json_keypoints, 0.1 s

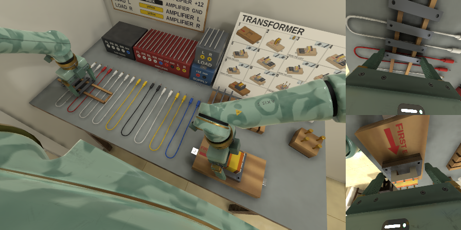R 328 -67 67, 0 -43 -90, 100 1 0, 110. L 392 589 24, 0 0 -100, 100 -5 0, 95. Base. Head 25 60. Camera 128 29 575, 46 22 -86, 43 -90 0
{"right": {"points": [327.4, -16.0, 175.1, 262.8, -67.7, 66.7, 392.5, -66.8, 66.5]}, "left": {"points": [391.4, 588.8, 143.8, 449.4, 586.1, 24.1, 334.5, 592.0, 23.6]}, "base": [0.0, 0.0, 0.000], "head": [0.442, 1.039]}

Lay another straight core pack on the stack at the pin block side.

{"right": {"points": [328.9, -13.2, 184.6, 263.8, -64.0, 76.1, 393.5, -63.1, 75.3]}, "left": {"points": [390.7, 586.2, 150.2, 443.8, 583.8, 30.5, 338.9, 589.3, 30.0]}, "base": [0.0, 0.1, 0.000], "head": [0.444, 1.037]}
